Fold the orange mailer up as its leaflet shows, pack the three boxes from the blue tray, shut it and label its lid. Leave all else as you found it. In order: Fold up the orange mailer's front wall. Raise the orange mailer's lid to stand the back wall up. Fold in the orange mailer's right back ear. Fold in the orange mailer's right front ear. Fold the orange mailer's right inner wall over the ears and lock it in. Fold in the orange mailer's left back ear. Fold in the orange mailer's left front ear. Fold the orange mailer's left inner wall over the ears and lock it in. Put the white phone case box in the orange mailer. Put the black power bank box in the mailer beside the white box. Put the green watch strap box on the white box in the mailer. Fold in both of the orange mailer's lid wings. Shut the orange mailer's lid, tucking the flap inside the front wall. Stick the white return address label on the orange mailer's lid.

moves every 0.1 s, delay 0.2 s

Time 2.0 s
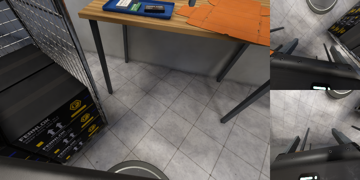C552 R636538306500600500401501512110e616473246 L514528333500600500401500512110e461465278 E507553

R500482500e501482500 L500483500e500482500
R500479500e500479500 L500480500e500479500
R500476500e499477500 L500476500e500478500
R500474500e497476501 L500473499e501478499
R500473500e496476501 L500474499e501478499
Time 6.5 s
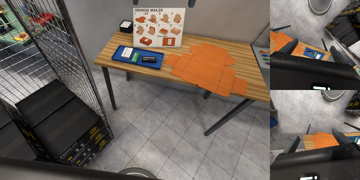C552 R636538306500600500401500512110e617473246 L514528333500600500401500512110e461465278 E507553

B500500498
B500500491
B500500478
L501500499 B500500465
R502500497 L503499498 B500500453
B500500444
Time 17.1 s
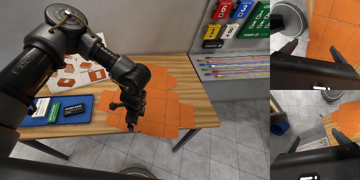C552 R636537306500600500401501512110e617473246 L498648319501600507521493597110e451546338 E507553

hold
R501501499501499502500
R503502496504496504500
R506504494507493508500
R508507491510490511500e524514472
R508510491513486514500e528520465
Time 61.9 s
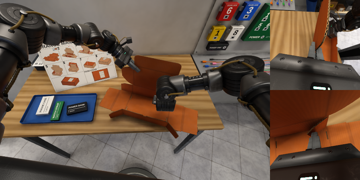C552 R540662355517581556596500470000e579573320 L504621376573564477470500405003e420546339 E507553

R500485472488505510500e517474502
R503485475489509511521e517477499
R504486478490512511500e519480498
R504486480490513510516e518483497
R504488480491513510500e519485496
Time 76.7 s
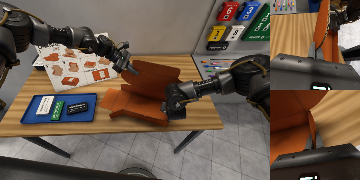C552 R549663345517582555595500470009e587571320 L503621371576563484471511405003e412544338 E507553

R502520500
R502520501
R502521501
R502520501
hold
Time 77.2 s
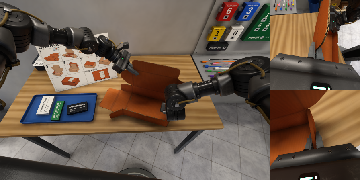C552 R549665345517582554595500470009e587573320 L503621371576563484471511405003e412544338 E507553

hold
R502513502501501499500
R502510501
R502506501500500499500
R502503501 L500508500498500501519
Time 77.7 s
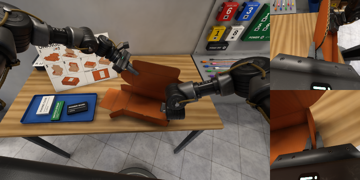C552 R549666345517583553595500470009e587572320 L503621371576563484471511405003e412544338 E507553

R502503501499500499500
hold
hold
L498497502
L484486505
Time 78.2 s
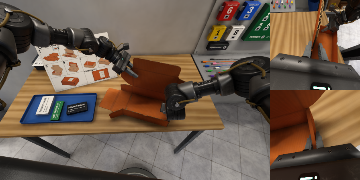C552 R549666344517583552595499470009e587572319 L502623370575564483471509405022e412545337 E507553

L468475509499499500500e475486492
L463478510495496502500e474488491
R501502500 L467489510491492504496e481494493
L476499509488489505500
L482505508487488506493
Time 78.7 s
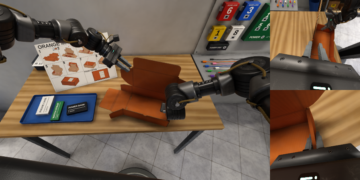C552 R549666344517584552595499470009e587572319 L488614374574565483476502403022e403540334 E507553

L485509507487488506500
L485509507487487506497
L484510506487487506500
L485510506488487506500
L486511506488487506500
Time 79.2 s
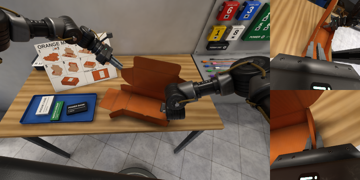C552 R549666344517584552595499470009e587572319 L479618378571568484501477403012e400542333 E507553

L487511506488488505497
L489512504488488505500
L490514503488487506500
L493516502488487506500
L494518501488487506500
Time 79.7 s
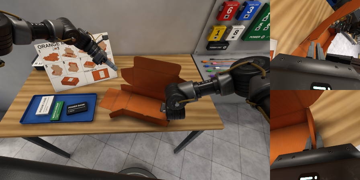C552 R549666344517584552595499470009e587572319 L472624380568572484526457414008e400545333 E507553

L496520500489487506500
L497521500489487506503
L498522498489486506503
L498522498489486506493
L498522498489487506500
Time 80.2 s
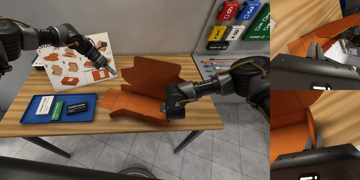C552 R549666344517584552595499470009e587572319 L470634380563576485551444434011e402551334 E507553

L499522498489487506500
L498522498489486506500
L498522499489486506500
L501522504489487506500
L504521511490489506500
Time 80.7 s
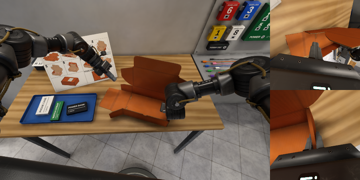C552 R549666344517584551595499470009e587572319 L469647379558579484572440465000e406559335 E507553

R502502501 L509516524494493504500
L514511532498497501500
L517512523
L516518506
L514522498500500499500
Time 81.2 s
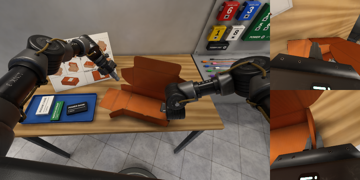C552 R549666344517584551595499470009e587572319 L474654389557580482577441476000e429570337 E507553

R501502501501500499500 L512522495
L507516487504498499500
L500506479507497499500
L496498475510498499500e430497491
L497498473513497500500e433508483
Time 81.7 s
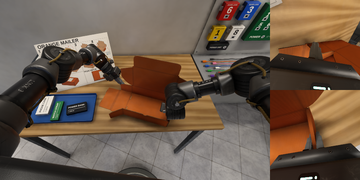C552 R549666344517584551595499470009e586572319 L478663384558580487577441476000e423574336 E507553

L501498473516496502500e441510480
L506498475517495505500
L510498477516495507500
L512499480515495508500
L513500483515495509500
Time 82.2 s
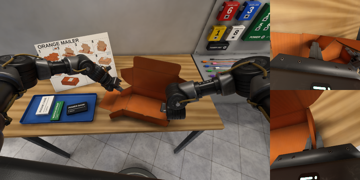C552 R549666344516584552596499471009e588572319 L480663371553584515582454467000e398578328 E507553

L514501486515495511500
L516501489514495511500
L524501491514495511500
L533501492513495511500
L539500500512495512500
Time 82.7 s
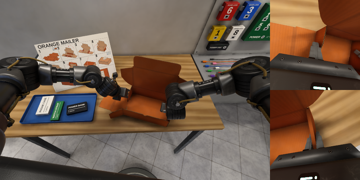C552 R549666344517584551596499470009e587572319 L489662364534584542592480466000e406580330 E507553

L539500509511495513500
L526500509507497509500
L510500504
hold
hold
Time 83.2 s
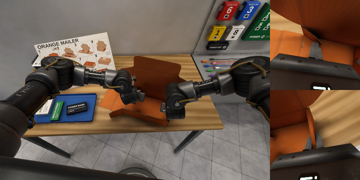C552 R549666344517584551595499470009e586572319 L503662365518581556595500470000e430583334 E507553

hold
hold
L501499499
L500499499
L500499500
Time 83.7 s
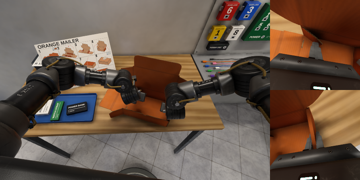C552 R549666344517584551595499469009e587572319 L503662365518581556595500470000e430583334 E507553

hold
hold
hold
L498477503504500499500
L497454506507500498500
L499445510507500498500e497471509
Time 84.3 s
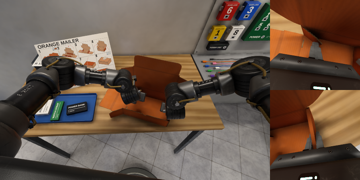C552 R549666344517584551595499469009e587572319 L503659365518580558595500470000e430582334 E507553

L502452514505500499500
L506469522503499499500
L508488528
L508501529
L506504522
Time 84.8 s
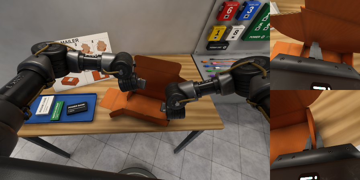C552 R549666344517584551595499470009e587572319 L504639374520574564596500471000e430571338 E507553

L499501499
L492497479499499500511
L487500470493496499500
L485506470487494498522e495499500
L484510472484492497500e496494500
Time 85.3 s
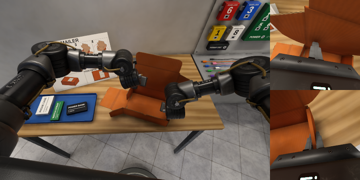C552 R549666344517584551595499469009e587572319 L502639370518578559597497474018e429571337 E507553

L484510473484491497511e494489502
L483511473483491498500e493487502
L484510474483492498511e490486502
L485509474484492498500e491488501
L484509474484491498513e489491500
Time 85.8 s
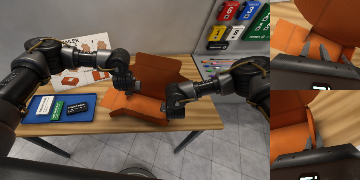C552 R549666344517584551595499470009e587572319 L494645358516591539599487490045e425566338 E507553

L486508475485489498500e492491500
L488506476486487498514e492489501
L489504477487486499500e495494500
L490502479489486499515e494500499
L491502480490485499500e494495500
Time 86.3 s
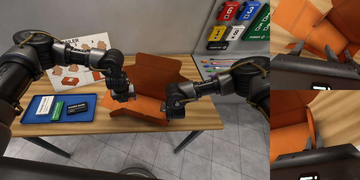C552 R549666344517584551595499470009e587572318 L487648343513598516597484518078e421562338 E507553

L490502479490484500515e496491501
L491500480490484500500e494494500
L492504482491486500500
L496518490495491500500
L499534497498497500500
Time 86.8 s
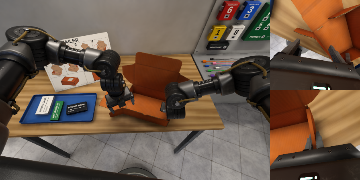C552 R549666344517584551595499470009e587572319 L482649334511599504589488544100e418560338 E507553

L501537501500503500500
L500532502501508500500
L500519502502513500500
L499508502502515500500
L499502502501511500500
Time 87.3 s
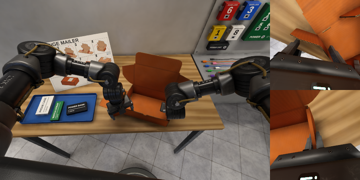C552 R549666344517584551595499470009e587572318 L482665333511599502592489537100e419571336 E507553

hold
L500500500
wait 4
L500499499
hold
hold
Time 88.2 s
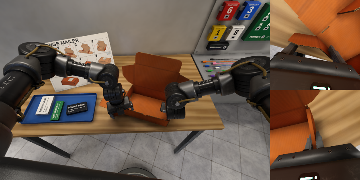C552 R549666344517584551595499470009e587572319 L482665334512599502595488528100e418571336 E507553

hold
L499500503501508500500
L497501506502516500500
L496501507502519500500
L497500508502519500500e501491502
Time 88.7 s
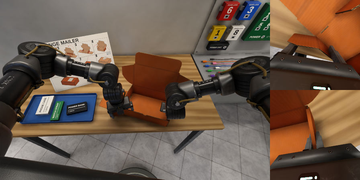C552 R549666344517584551595499470009e587572318 L481665335512599502598488514101e418570336 E507553

L498500509502519501500e502492502
L500500509503519501500e502496501
L502501508503519500500e503496501
L504501508502519500500
L507501508502519501500
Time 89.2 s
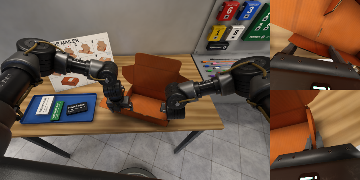C552 R549666344517584551595499470009e587572318 L481665339512599502598489483100e419568337 E507553

L512501510502518501488
L524500512502512500500
L535500514502504499474
L541500506500495499500
L540500494499490500495
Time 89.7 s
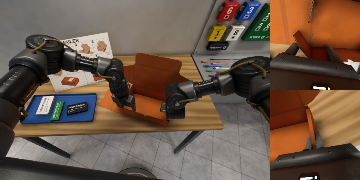C552 R549666344517584551595499470009e587572318 L491666345512599502591490459075e430567338 E507553

L534500479499491500500
L523497473500495500500
L509482491504498498500
L496467517508499498500
L484463532508499499500e481467506
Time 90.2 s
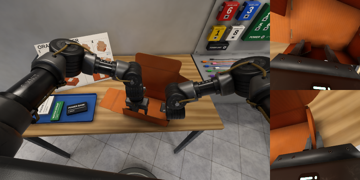C552 R549666344517584551595499470009e587572319 L505663338512599505595490470070e441568338 E507553

L476466534507499501500
L467475532505500502500
L461486529503500502500
L455500523500500502500
L452510519497500502500
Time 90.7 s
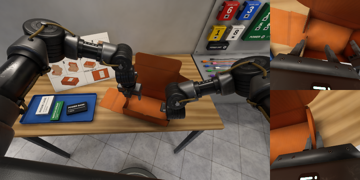C552 R549665344517584551595499470009e587572319 L491647355511598516595494470070e428554340 E507553

L452515516495500501500
L451517515495500501500
L453519514495500502500e473505493
L457523514494500502500e482507494
L468533511493500501500
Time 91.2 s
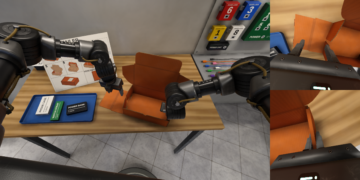C552 R549665344517584551595499470009e587572319 L463656364508599507595494470070e410557336 E507553

L479541507492500501500
L490529503494500501500
hold
L501500500
hold
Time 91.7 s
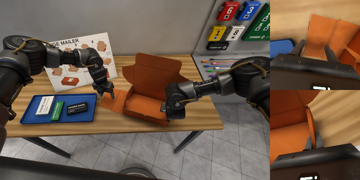C552 R549666344517584551595499470009e587572318 L455669367507600498595493471070e411566335 E507553

L500501500
L501506504
L502510506500501501500
L503511504
L503508501
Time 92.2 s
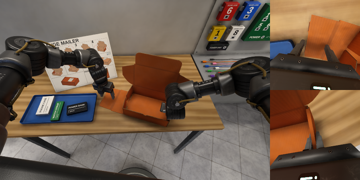C552 R549666344517584551595499470009e587572318 L456672368507600498595493470070e413567336 E507553

L505504498
L508503497
L510503497
L511502497
L509499497
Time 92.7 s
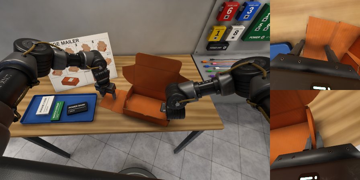C552 R549666344517584551595499470009e588572318 L457673368504600499595495470072e416568336 E507553

L508496497500500498500
L507492498500500499500
L507490499500500500500
L508490498500501501500
L509490498501501502500
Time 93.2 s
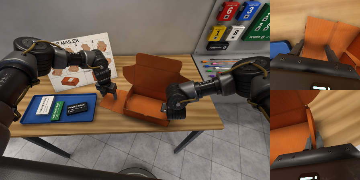C552 R550666344517584551595499470009e588572318 L458670367502600499595498470072e417567337 E507553

L509490498501500501500
L510490498500500501500
L511490497500500501500
L512491497500500501500
L513491496500501501500
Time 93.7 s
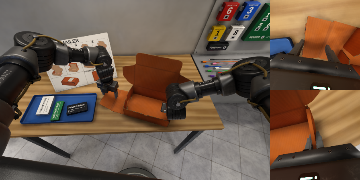C552 R550666344517584551595499470009e588572318 L460665367497600501595504470073e420563338 E507553

L514491496501501501490
L513491496503500496500
L508492498504501489500
L492496503499501484480
L477501508493500483460
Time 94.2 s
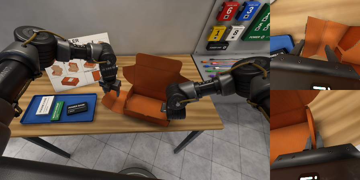C552 R550666344517584551595499470009e587572319 L463659366498600506595504470065e418560338 E507553

L470504510492500486500
L469503510494500491462
L469503509496500495500
L472503509497500496500
L482502506
